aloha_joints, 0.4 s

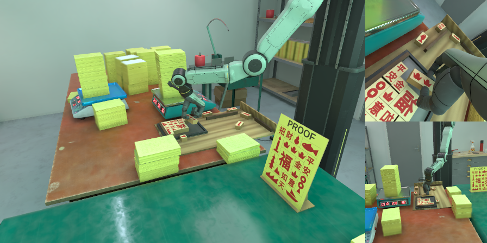R joints 43 28 57 -16 -103 138, 420 -399 845, 22 -1 -98, -97 4 -22, 13, tips 23 34 128, 24 78 130, 8 54 76, -13 52 67. Torso joints 789. Base. Camera 1111 614 1439, -48 -76 -44, -83 55 -4
[0.751, 0.487, 0.998, -0.280, -1.804, 2.406, 0.11, 0.023, 0.034, 0.128, 0.024, 0.078, 0.130, 0.008, 0.054, 0.076, -0.013, 0.052, 0.067, 0.789, 0.000, 0.000, 0.000]

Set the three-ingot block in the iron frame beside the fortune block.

[0.785, 0.545, 0.886, -0.210, -1.784, 2.588, 0.00, 0.023, 0.043, 0.125, 0.025, 0.067, 0.126, 0.008, 0.054, 0.076, -0.013, 0.051, 0.067, 0.789, 0.000, 0.000, 0.000]
